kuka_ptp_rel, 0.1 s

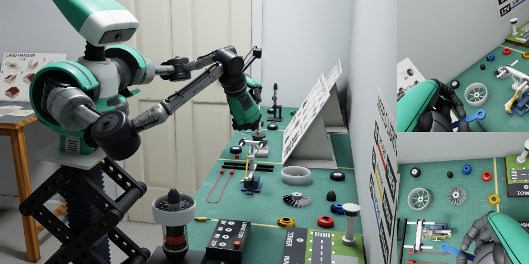R joints 81 38 -46 85 85 -100 77, 544 -123 253, -39 65 -66, 74 -21 -64, 0, tips 17 36 107, 19 55 108, 6 46 62, -10 43 56, -22 42 51. L joints 76 67 -55 116 78 -65 37, 519 181 214, 1 -27 -96, -96 25 -8, 0, tips 18 -36 106, 20 -55 109, 6 -45 62, -10 -43 56, -22 -42 51. Torso joints 233. Base. Camera 761 -1389 617, -25 92 -29, 97 25 -2

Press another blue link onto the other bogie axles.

R: PTP_REL {A1 -0.78, A2 -0.68, A3 0.42, A4 -0.96, A5 0.72, A6 0.67, A7 2.83}
L: PTP_REL {A1 -0.70, A2 -0.13, A3 -0.11, A4 -0.35, A5 -0.03, A6 1.28, A7 -0.01}
